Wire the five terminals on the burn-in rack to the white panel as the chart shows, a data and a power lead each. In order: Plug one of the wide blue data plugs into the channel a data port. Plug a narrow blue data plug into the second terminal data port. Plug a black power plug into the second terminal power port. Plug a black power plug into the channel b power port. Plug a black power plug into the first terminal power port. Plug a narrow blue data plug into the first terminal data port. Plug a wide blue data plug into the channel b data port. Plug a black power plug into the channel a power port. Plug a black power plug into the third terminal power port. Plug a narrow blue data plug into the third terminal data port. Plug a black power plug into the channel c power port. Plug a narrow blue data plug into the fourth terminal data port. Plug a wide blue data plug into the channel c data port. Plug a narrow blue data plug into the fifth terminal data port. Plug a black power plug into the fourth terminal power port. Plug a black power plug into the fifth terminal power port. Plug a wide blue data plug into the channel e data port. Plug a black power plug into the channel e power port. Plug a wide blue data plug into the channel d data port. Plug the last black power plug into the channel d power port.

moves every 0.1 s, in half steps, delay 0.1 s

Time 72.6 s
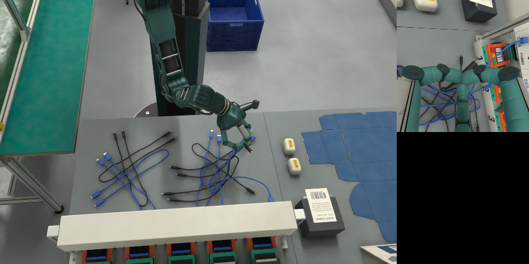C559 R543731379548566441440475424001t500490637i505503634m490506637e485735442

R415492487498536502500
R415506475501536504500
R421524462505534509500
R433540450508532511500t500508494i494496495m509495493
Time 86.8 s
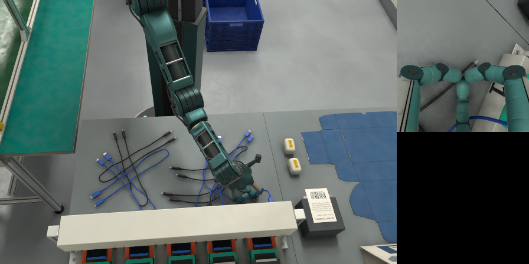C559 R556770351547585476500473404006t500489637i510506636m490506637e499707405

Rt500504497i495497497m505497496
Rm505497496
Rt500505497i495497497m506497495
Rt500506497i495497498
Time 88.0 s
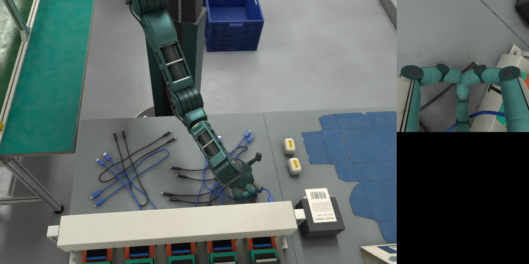C559 R556767352547585477500473404001t500490637i505503633m491505637e498710407

R501464520503514492500
R502454531502522488500
R500438542502528484500t500507496i496498498m508495494
R496426552501530480500t500507495i495497497m509495493
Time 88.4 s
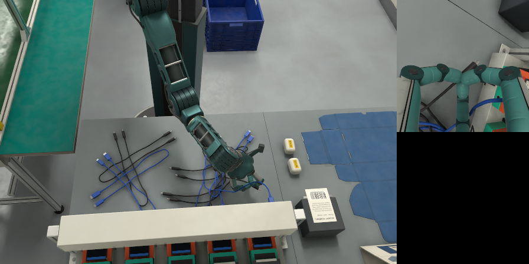C559 R556757358550582471483476404001t500490637i505503633m491505637e494720415

R494420556499530480500t500508495i494497496m511494492
R486416555499530480500t500509494i493496495m511494491
R480412552499530482500
R468416536496532483500
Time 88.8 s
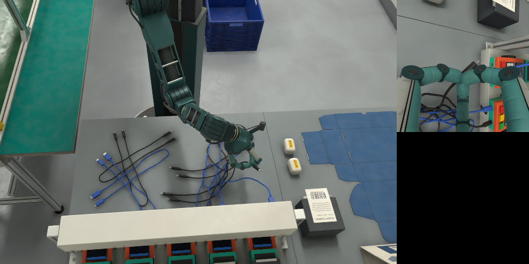C559 R553738369553574458459478411001t500490637i505503634m491505637e489729425

R457422518494534485500
R444436496496534489500
R439450477497534493500
R433462462496536497500
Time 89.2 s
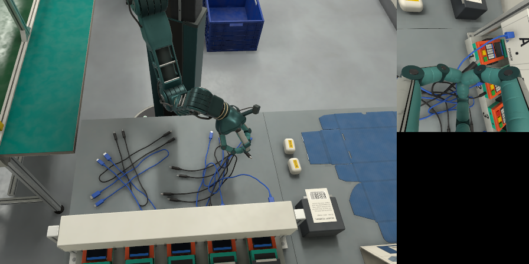C559 R542724369546568443437480425001t500490637i505503634m491505637e486731427

R430470453496536499500
R430480443497536504500
R431488435501536506500
R438504426506532513500
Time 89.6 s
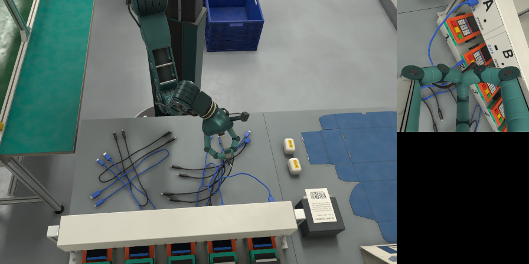C559 R526720357528568432420478445001t500490637i505503634m491505637e483730423

R451522420510528518500
R468532427513518522500
R485536439513510522500
R495528449510504516500
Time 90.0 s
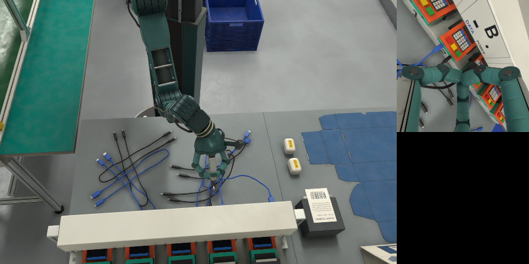C559 R518726341508577436416470454001t500490637i505503634m491505637e484723414

R503518456
R502508472
hold
Rt500508494i494497496m511494492
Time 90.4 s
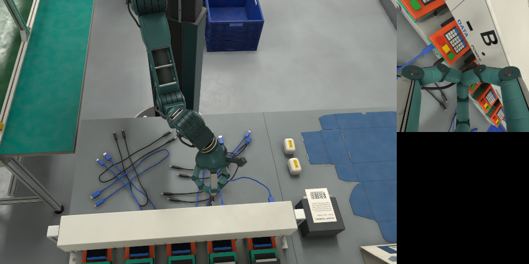C559 R518728335505578438417469454001t500490637i505503634m491505637e485720411

R500500500t500507496i496498498m508495494
hold
hold
R505494493500496500500t500507495m509495493
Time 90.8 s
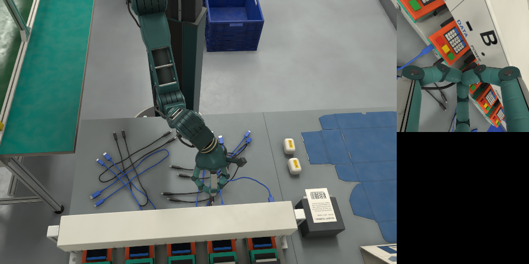C559 R518729335505578437417469454001t500490637i505503634m491505637e485720411

R511490483500490500500
R509494483
R501502490500496500500
R497506495
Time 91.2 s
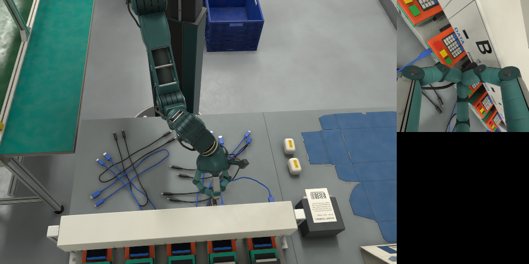C559 R520728332508578438419468450001t500490637i505503634m491505637e485718409

R494506497
R494504497
R497504495
R499504494
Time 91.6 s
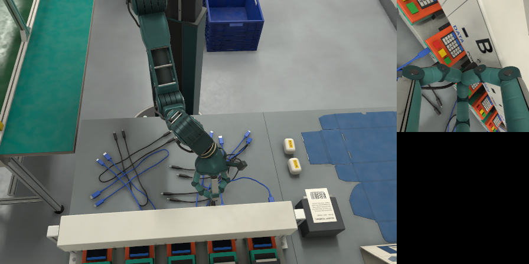C559 R519729331508578438419469450001t500490637i505503634m491505637e484718409

R501500494
R501496492i495497497
R501496490t500508494i494497496m510494492
Rt500509494i493496495m512493491
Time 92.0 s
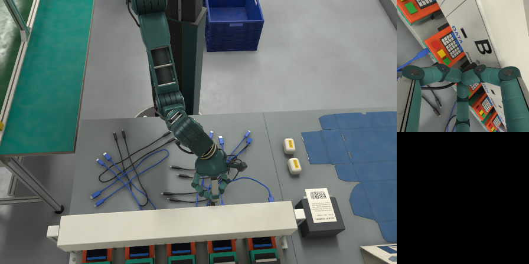C559 R519729331508578438419469450001t500490637i505503634m491505637e484717408

R501498492t500509493
hold
hold
R503496490
R504494486
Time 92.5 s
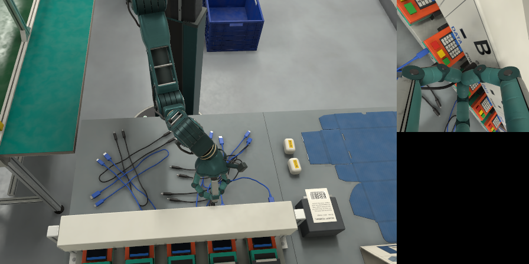C559 R519729331508578438419469450001t500490637i505503634m491505637e484717408

R505494479
R504496474
R504498474m512493491
R504500474t500510493
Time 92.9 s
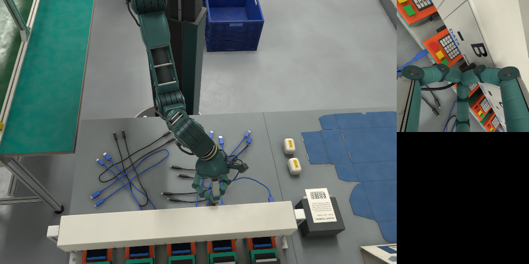C559 R519728330508578438419469450001t500490637i505503634m490506637e485716406

R504500476
hold
R501500490
R501502496
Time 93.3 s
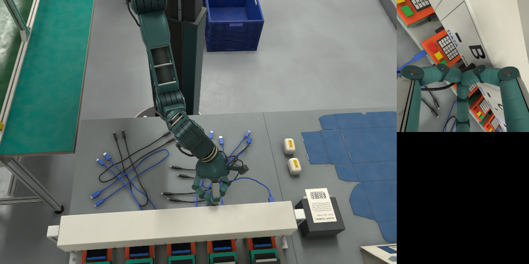C559 R519728329508578438419469450001t500490637i505503634m490506637e485716406

R500504502
R499504508
R499502508
Rt500508495i496498497m509495493
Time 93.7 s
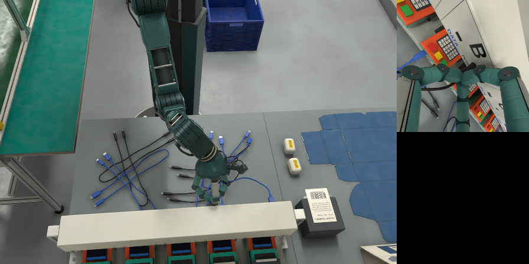C559 R519729329508578437419468450001t500490637i505503634m491505637e484717408

Rt500508494i495497496m510494492
Rt500509494i494496495m511494491
Rt500510493i492496494m512493490
R499500504t500507494i495497496m509495492
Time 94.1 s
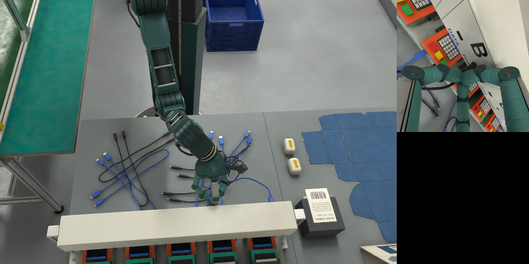C559 R519729329508578437419468450001t500490638i505503635m491505638e484717408

R500500502t500498497i504502499m500500496
R499496506t500489500i512507501m492505498
R498490512t500487501i514508502m490506499
R499478520t500490501m490506502
R498466524m495503501
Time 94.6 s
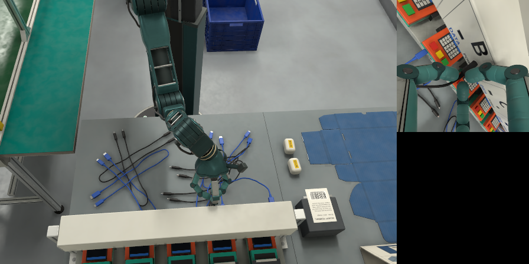C559 R519727331508578438419469450022t500480638i516509635m484509636e484717408

R497472520
R499486508t500500499
hold
hold
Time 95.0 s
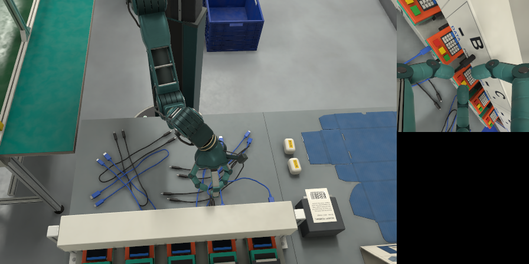C559 R519723334508578438419468450028t500477636i519511636m481511636e485717408

hold
B494500500
B480500500
B465500500
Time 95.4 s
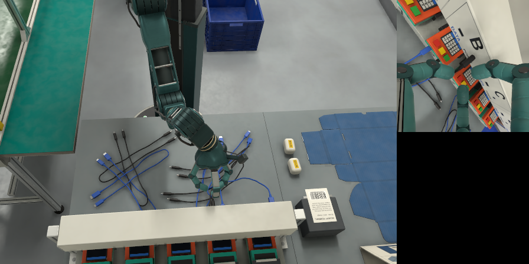C559 R519723335508578438419469450028t500478636i519511636m481511636e486717411

B457500500
B459500500
B471500500
B487500500
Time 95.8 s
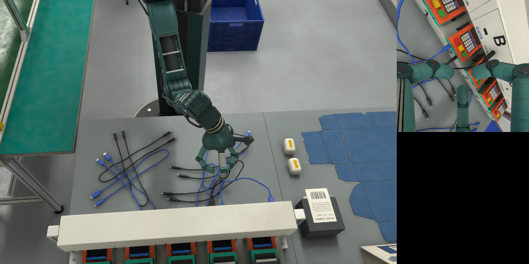C559 R525722351508578437419468450028t500478636i519511636m481511636e491717423

hold
hold
hold
hold
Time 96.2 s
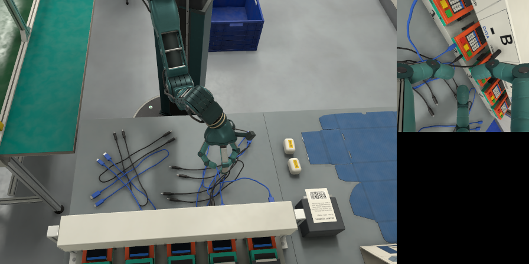C559 R525723352508578438419469450028t500478636i519511636m481511636e492717426

hold
hold
hold
R499494504498508500500t500503500i497498500m503498500
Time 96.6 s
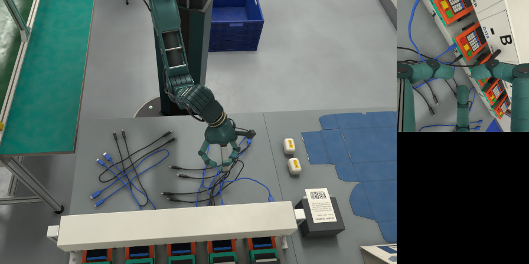C559 R526723353508578438419468450028t500478636i519511636m481511636e492717426

R500486514496518497500t500502499i498499499m502499499
R499482520496526497500t500504498i495497497m505497497
R497484520497532495500t500499500i499500500m501500500
R493492517501536496500t500502500i497498499m504498499
